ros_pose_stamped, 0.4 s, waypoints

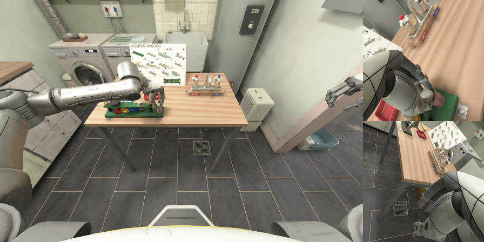R 492 -617 203, 0 0 -100, 57 82 0, 29, tips 15 28 134, 25 73 135, 7 73 135, -11 43 71. L 655 128 76, 1 5 -100, -76 64 2, 16, tips 16 -33 134, 26 -65 136, 6 -66 135, -11 -47 60. Base. Head 0 48. Camera 134 -2 512, 67 0 -75, 0 -100 0
right_pose: {position: {x: 0.4925, y: -0.6166, z: 0.2027}, orientation: {x: 0.300, y: 0.954, z: -0.001, w: 0.000}}
right_gripper: {position: 0.0289}
right_thumb: {thumb_x: 0.0149, thumb_y: 0.0279, thumb_z: 0.1340}
right_index: {index_x: 0.0253, index_y: 0.0729, index_z: 0.1350}
right_middle: {middle_x: 0.0070, middle_y: 0.0733, middle_z: 0.1354}
right_ring: {ring_x: -0.0105, ring_y: 0.0435, ring_z: 0.0710}
left_pose: {position: {x: 0.6547, y: 0.1284, z: 0.0759}, orientation: {x: -0.421, y: 0.907, z: 0.019, w: 0.015}}
left_gripper: {position: 0.0159}
left_thumb: {thumb_x: 0.0157, thumb_y: -0.0334, thumb_z: 0.1343}
left_index: {index_x: 0.0261, index_y: -0.0652, index_z: 0.1358}
left_middle: {middle_x: 0.0063, middle_y: -0.0658, middle_z: 0.1354}
left_ring: {ring_x: -0.0107, ring_y: -0.0468, ring_z: 0.0603}
base: {forward: 0.0000, left: 0.0000, turn_left: 0.000}
head: {pan: -0.001, tilt: 0.838}

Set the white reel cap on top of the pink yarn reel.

right_pose: {position: {x: 0.4926, y: -0.6166, z: 0.2026}, orientation: {x: 0.300, y: 0.954, z: -0.001, w: 0.001}}
right_gripper: {position: 0.0290}
right_thumb: {thumb_x: 0.0144, thumb_y: 0.0271, thumb_z: 0.1340}
right_middle: {middle_x: 0.0066, middle_y: 0.0735, middle_z: 0.1355}
right_ring: {ring_x: -0.0105, ring_y: 0.0437, ring_z: 0.0707}
left_pose: {position: {x: 0.6548, y: 0.1287, z: 0.0806}, orientation: {x: -0.421, y: 0.907, z: 0.019, w: 0.014}}
left_gripper: {position: 0.0264}
left_thumb: {thumb_x: 0.0146, thumb_y: -0.0285, thumb_z: 0.1343}
left_index: {index_x: 0.0262, index_y: -0.0710, index_z: 0.1354}
left_middle: {middle_x: 0.0063, middle_y: -0.0718, middle_z: 0.1353}
left_ring: {ring_x: -0.0107, ring_y: -0.0469, ring_z: 0.0603}
base: {forward: 0.0002, left: 0.0002, turn_left: 0.000}
head: {pan: -0.002, tilt: 0.838}
